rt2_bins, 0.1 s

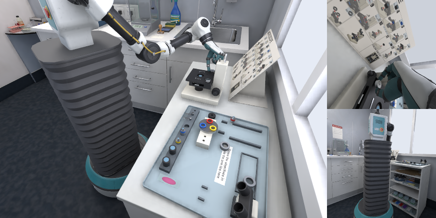R 487 -416 958, -38 -18 -91, 44 -90 0, 12, tips 13 27 124, 19 62 125, 6 45 62, -10 43 56, -22 41 51. Base. Camera -228 -880 1382, 48 60 -65, 77 -64 -3

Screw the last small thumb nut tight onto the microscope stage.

0 126 129 138 126 128 128 207 128 128 128 127 128 128 128 128 131 128 126 130 129 127 131 128 128 128
